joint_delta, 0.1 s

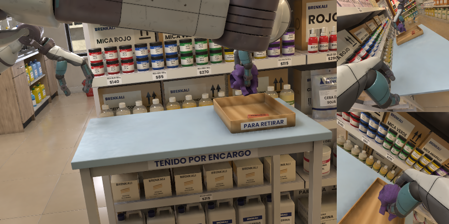R joints 85 54 -67 72 91 -55 -26, 849 -403 130, -1 1 -100, 80 60 0, 25, tips 21 35 153, 30 79 155, 5 80 154. L joints 50 49 -36 129 51 -77 20, 575 141 147, 1 -1 -100, -80 59 -1, 45, tips 21 -25 153, 30 -91 155, 6 -91 154. Torso joints 511. Base. Camera -362 -808 406, 82 50 -28, 49 -87 -9

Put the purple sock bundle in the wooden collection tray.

R479486493473477537517498t501502500i500499500m500500500 L500500500500500500500501t500500500i500499500m500499500
